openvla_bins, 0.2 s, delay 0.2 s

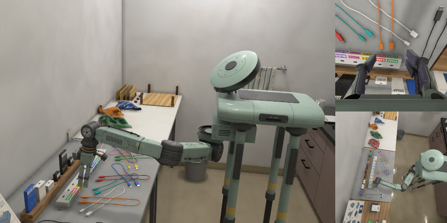R -377 310 1523, -18 93 31, -1 31 -95, 75. Base. Camera 1734, 4 -95 -31

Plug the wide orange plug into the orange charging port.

128 129 128 128 128 129 65 128 128 128
